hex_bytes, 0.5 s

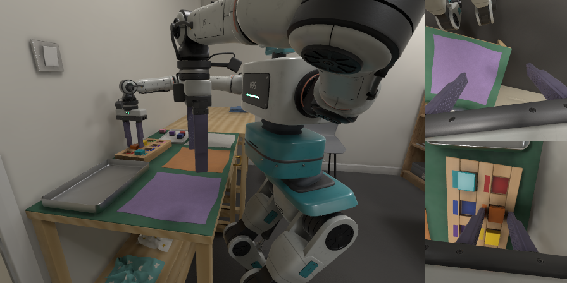R -359 305 907, 0 100 0, -96 0 28, 48. L -38 175 449, 0 100 0, 20 0 -98, 128. Base. Camera 357, 0 31 95, 100 1 0

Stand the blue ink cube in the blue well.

7177B45F07FE8027E49F1800800800800800800000800800800
